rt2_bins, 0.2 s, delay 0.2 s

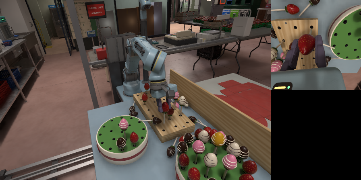R 721 -75 182, 26 1 -96, 18 -98 4, 33. Base. Camera 1153 -314 556, -83 26 -50, 34 94 -7

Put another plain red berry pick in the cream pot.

0 130 98 124 129 126 103 140 128 128 128
